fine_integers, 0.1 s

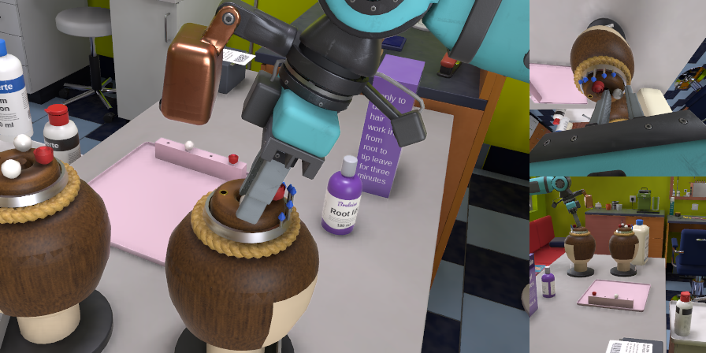R 568 -157 268, 34 -4 -94, 10 99 0, 25. Camera 603 240 549, -9 -84 -54, -99 6 8
56792,-15696,26820,1417,27876,-259,2542

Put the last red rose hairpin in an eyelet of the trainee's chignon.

56796,-15814,28804,1419,27883,-267,2542
